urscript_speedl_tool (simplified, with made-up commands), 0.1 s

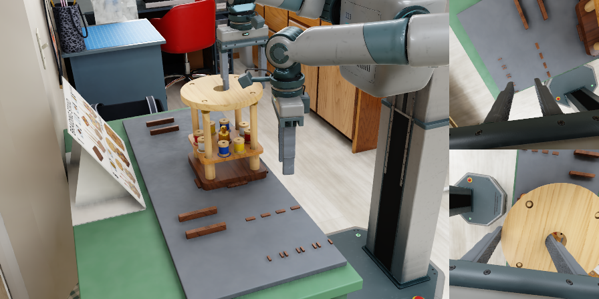R 30 485 1250, 0 100 0, -95 0 -31, 92. L 109 538 916, 0 100 0, -5 0 100, 45. Base. Camera 749, -2 48 88, 100 5 0

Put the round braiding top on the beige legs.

right: speedl(in_tool([-0.004, 0.001, 0.020, 0.09, 0.01, 0.00]), a=5)
right: rq_move(43)
left: speedl(in_tool([0.000, 0.000, 0.000, 0.00, 0.00, 0.00]), a=5)
left: rq_move(165)
set_base([0.000, 0.000, 0.00])
